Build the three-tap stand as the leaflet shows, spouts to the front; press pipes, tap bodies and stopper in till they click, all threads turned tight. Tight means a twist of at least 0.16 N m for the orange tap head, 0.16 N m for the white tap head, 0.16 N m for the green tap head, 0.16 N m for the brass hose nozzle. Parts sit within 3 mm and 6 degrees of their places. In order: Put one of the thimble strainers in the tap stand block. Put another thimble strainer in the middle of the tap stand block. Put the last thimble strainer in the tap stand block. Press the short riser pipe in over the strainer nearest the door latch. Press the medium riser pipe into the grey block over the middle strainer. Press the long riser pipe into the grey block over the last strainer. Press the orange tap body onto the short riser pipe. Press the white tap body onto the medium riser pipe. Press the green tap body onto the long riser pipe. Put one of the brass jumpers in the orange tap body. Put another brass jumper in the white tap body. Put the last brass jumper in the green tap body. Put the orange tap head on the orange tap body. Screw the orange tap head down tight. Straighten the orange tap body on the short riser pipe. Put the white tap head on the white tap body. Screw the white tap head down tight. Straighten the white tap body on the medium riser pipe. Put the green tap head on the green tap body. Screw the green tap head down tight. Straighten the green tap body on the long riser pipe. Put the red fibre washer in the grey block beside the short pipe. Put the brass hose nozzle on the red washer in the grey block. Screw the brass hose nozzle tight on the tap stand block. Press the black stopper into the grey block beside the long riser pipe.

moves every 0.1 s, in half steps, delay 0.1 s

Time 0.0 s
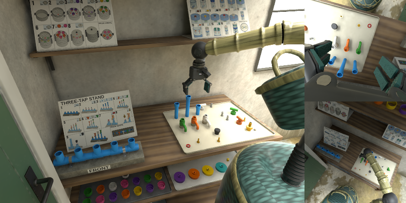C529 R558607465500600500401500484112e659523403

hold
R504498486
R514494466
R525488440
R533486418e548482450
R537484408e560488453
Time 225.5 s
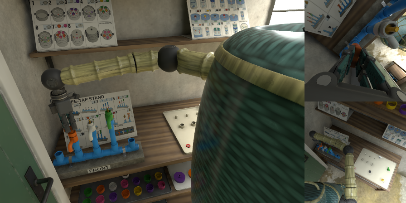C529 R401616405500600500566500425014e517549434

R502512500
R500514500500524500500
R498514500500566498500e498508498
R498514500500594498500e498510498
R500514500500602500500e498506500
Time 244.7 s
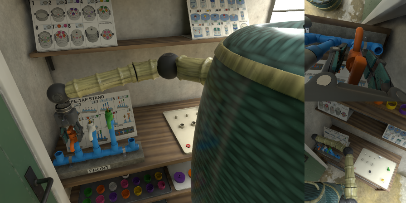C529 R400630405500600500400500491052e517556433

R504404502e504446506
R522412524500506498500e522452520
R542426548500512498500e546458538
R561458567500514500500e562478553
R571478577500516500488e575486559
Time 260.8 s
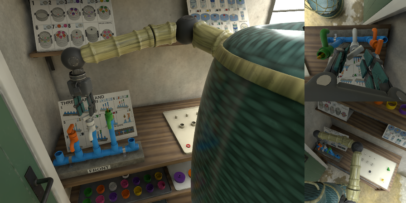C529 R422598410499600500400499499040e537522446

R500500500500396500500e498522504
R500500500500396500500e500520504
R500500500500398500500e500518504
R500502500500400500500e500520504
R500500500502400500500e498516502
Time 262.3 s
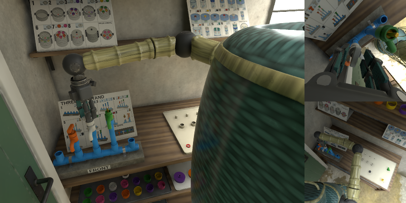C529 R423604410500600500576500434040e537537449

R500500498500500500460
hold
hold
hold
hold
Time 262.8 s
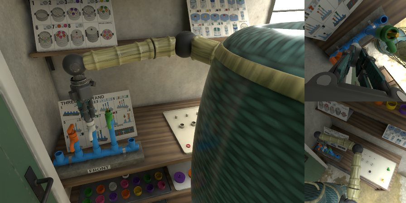C529 R423604410500600500576499435014e537537449

hold
R500502500
R500508500
R500514500500506500500
R500514500500540500500e500502500
R500516500500580500500e500500500
R500516500500600500500e500498500
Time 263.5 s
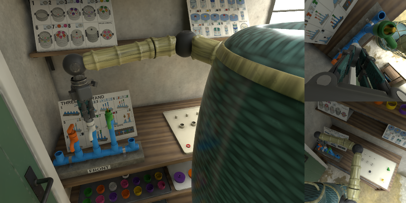C529 R423604410500600500553500415014e537536449

R500514500500604500500e500498500
R500514500500604498500e498496498
R500514500500606498500e498494498
R500514500500606500500e500496500
R500514500500604500500e498492498
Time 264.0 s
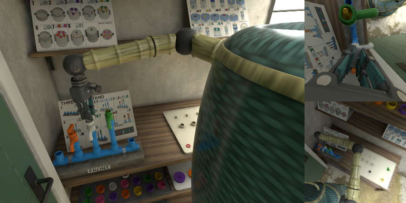C529 R423604410499600500459500409014e537534448

R500514500500604498500e496492496
R500514500500606498500e496490496
R500514500500606500500e500488498
R500514500500606500500e498486496
R500514500498606498500e498488496
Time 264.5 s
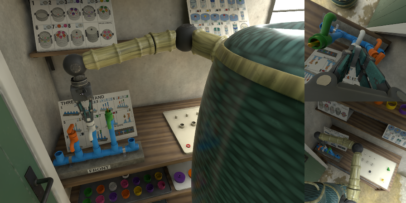C529 R423604410499600500404499474014e537530448

R500514500498604498500e498488496
R500514500500604500500e498488496
R500512500500600500500e498488496
R500508500498566500500e498494498
R500502500498526500518
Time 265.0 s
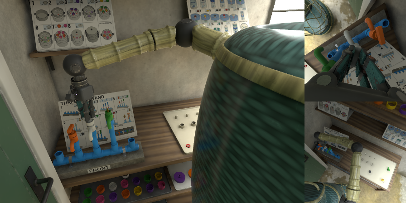C529 R423604410499600500423499563014e536525446

hold
hold
R500498500
hold
hold
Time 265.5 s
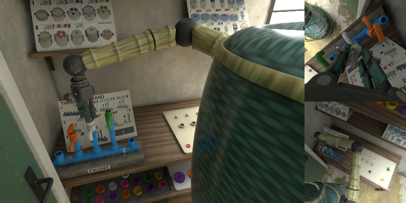C529 R423604410499600500424500565032e536525446

hold
R500478500500490498508
R500458500500472498500
R500466498500440500500e504498502
R500490498500412500500e502520506
R500502500500398500500e500524506
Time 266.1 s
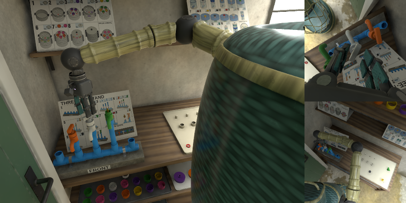C529 R423598410500600500411500546040e537523446

R500502502500396500500e502522506
R500500498500396500500e504520506
R500500498500398500500e500520504
R500500500500400500500e502516504
R500502500500402500500e502516504
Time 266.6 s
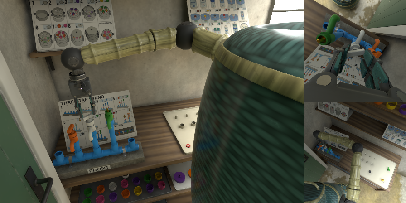C529 R423598410500600500412500452040e537529448

R500502500500400500500e498516502
R500500498500400500500e500514502
R500498498500400500500e500514502
R500500500500400500500e500514502
R500502500500400500500e502512502
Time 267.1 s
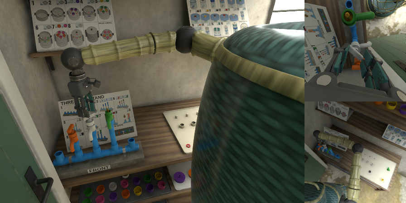C529 R423598410500600500497500400040e537533448

R500500500500402500500e502512502
R500500500500402500500e502510502
R500518500500424500500
R500538498500452500500e498528502
R500534498500476502500
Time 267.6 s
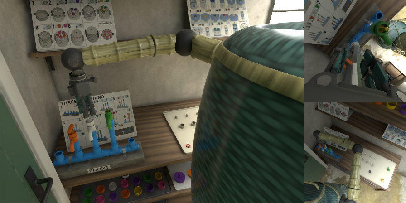C529 R423601410501600500571499429040e537538449

R500514500500492502500
hold
R500498498500500500460
hold
hold
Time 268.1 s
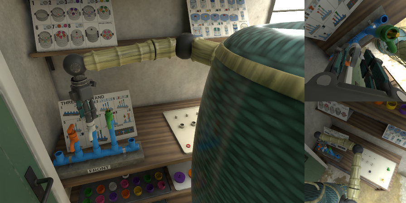C529 R423604410500600500576500435040e537539449

hold
hold
hold
hold
hold
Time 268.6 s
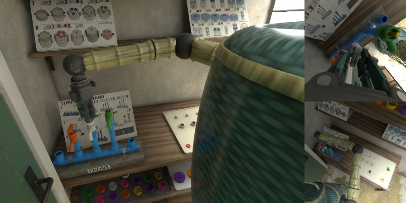C529 R423604410500600500576500434014e537539449

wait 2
R500502500
R500508500
R500514500500504500500
R500516500500536500500e500502500
R500516500500576498500e496502498
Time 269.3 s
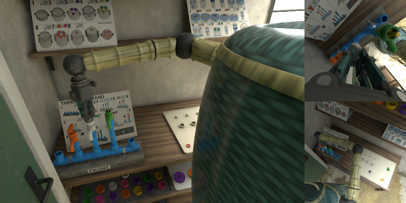C529 R423604410499600500572500431014e537539449

R500516500500598498500e496502498
R500516500500604498500e502498500
R500516500500604500500e500500500
R500516500500604498500e502500500
R500516500500606498500e498496498
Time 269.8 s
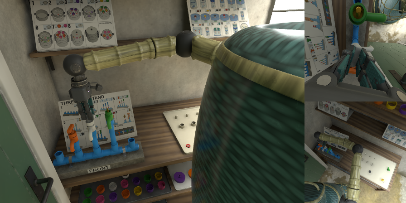C529 R423604410499600500490500401014e537537449

R500514500500606498500e498496498
R500514500498604500500e502494500
R500514500498604500500e498492498
R500514500498606498500e500490498
R500514500498606498500e498494498
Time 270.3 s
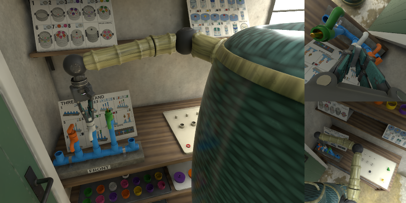C529 R423604410499600500411500453014e537534448

R500514498500604500500e498496498
R500514498500604500500e498496498
R500514500498606500500e498492498
R500514500498602500500e500488498
R500508500498570500500e500490498
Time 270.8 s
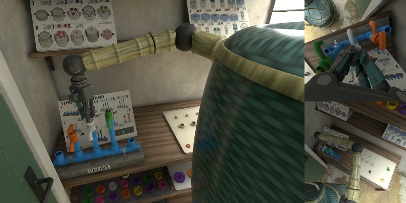C529 R423604410500600501417500555014e536529447

R500504500498528500518e500498500
R500502500
R500500500500502500500
hold
hold
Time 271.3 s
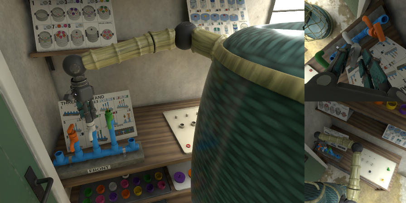C529 R423605410500600500425500566032e536528447

hold
R500478500500488500508
R500458500500472500500e504488500
R500466498500442502500e504504504
R500490498498414500500e502514504
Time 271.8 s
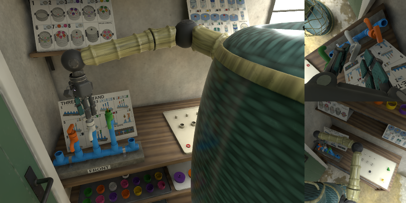C529 R423599410500600500415500553040e536526447

R500502502500402500500e500516504
R498502500500400500500e502518504
R500500498500400500500e498516502
R500500498500400500500e498518502
R500500500500400500500e498516502
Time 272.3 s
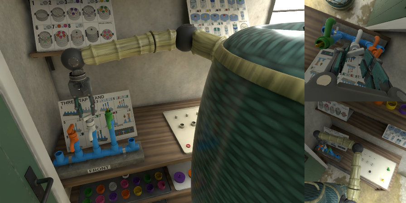C529 R423598410500600500407500464040e537530448

R500502500500402500500e500514502
R500500500500402500500e500514502
R502500498500400500500e500514502
R500500500500400500500e502510502
R500500500500400500500e498508500
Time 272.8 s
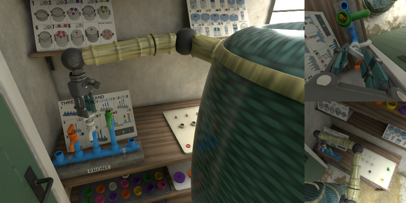C529 R423599410500600499483499401040e537535449

R500500500500400500500e498508500
R500500498500400500500e502514502
R500500498500400502500e500514502
R500514500500418500500
R500536500502446500500e496522500
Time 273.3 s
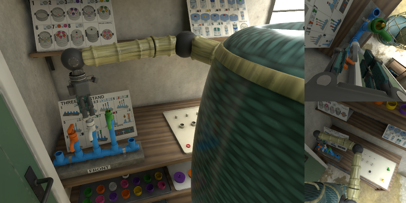C529 R423600410500600500567499425040e537538449

R500536500500472500500
R500518500500490500500
hold
R502498498500500500460
hold
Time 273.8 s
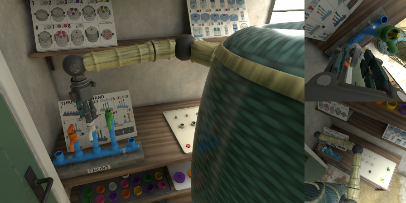C529 R423604410500600500576500435038e537541449

hold
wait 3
R500502500
R500506500
R500512500
R500516500500528500500e498510500
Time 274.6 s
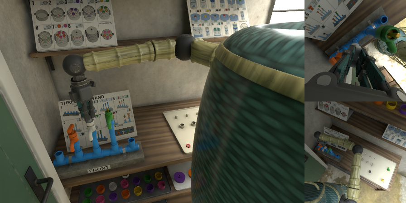C529 R423604410500600500576500435014e537541449

R498516500500570500500e500504500
R498516500500596500500e500502500
R500516500500604500500e498504500
R500516500500604500500e504500502
R498516500500604500500e502494500
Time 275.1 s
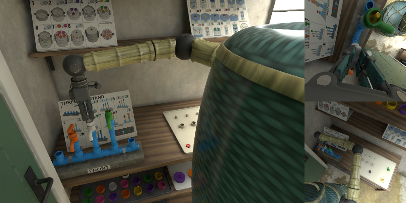C529 R423604410500600500523500403014e537540449

R498516500500606500500e496496498
R498516500500606500500e500498500
R500516500500606500500e500496500
R500516500500604500500e500498500
R498514502500604500500e496498498
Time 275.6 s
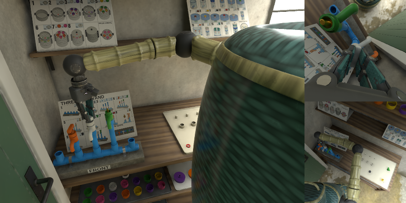C529 R423604410500600500431500427014e537537449

R498514502500606498500e498498498
R500514500500606500500e496496498
R500514500500604500500e498490498
R500514502500604500500e498492498
R500514500500606498500e500492498
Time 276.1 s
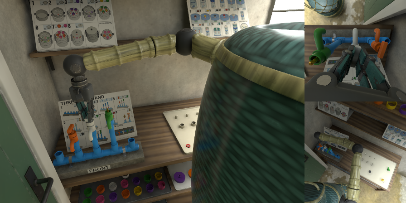C529 R423605410499600500401499516014e537534448

R500510500500578498500e500492498
R500504500500536500518
R500502500
hold
hold
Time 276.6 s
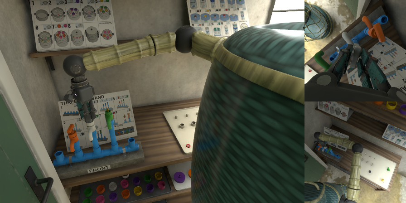C529 R423605410499600500424499565033e536532448

hold
hold
R500496500500498500508
R500476500500488498500
R500458500498474498500e502484498
R500468500500444500500e504500502
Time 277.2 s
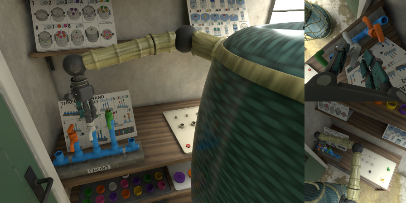C529 R423603410500600500422500562040e536530448

R500492500500414500500e504514504
R500502500500402500500e498516502
R500502500500402500500e498514502
R500500498500400500500e500514502
R500498498500400500500e502510502
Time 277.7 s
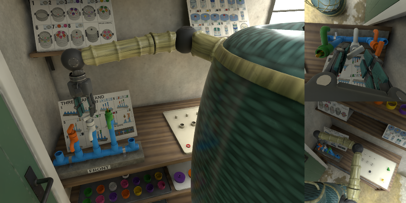C529 R423599410500600500401500483040e537533448

R500500500500400500500e502510502
R500502502500400500500e500512502
R500502500500400500500e500514502
R500498498500400500500e502512502
R500500498500400500500e498512500
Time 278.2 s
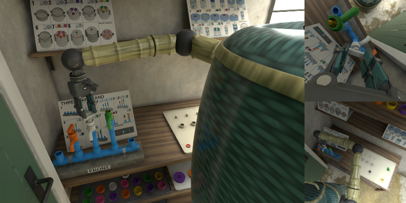C529 R422599410500600500448500414040e537536449

R500500500500402500500e498510500
R500500500500402500500e498508500
R500500500500400500500e498508500
R500500498500400500500e500506500
R500514498500418502500
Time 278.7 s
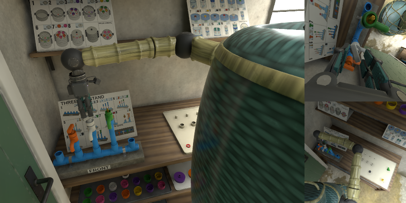C529 R422599410500600500539500408040e537539449

R500534500500446502500e498526502
R500534500500472500500
R500518500500490500500
R500504500
R502500500502500500460
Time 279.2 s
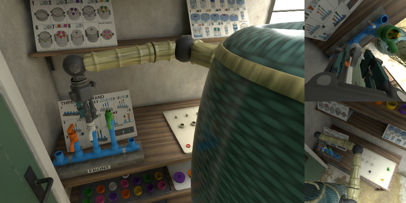C529 R422605410500600500576500434040e537543449

hold
hold
hold
hold
hold
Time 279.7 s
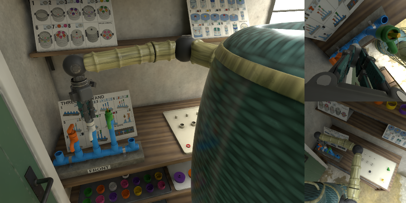C529 R423605410500600501576500435014e537542449

hold
R500506500
R500512500
R498514500500528500500e500508500
R498516500498570500500e500506500
R498516500498596500500e500502500
R498516500500604500500e500502500
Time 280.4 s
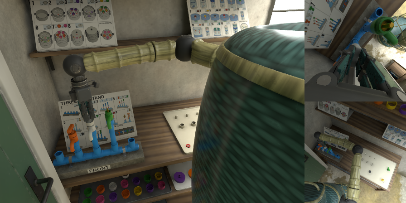C529 R423605410500600500541500409014e537542449

R498514500500604500500e498506500
R498514500500604500500e504504502
R498514500500606500500e500502500
R498514500500606500500e502498500
R498514502500604500500e500500500
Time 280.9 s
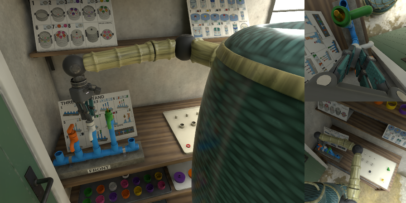C529 R423605410501600500447500415014e536540449

R498514502500604502500e502502502
R500514502500606502500e502498502
R500514502500606500500e500496500
R498514502500604500500e500498500
R498514500500604500500e500498500
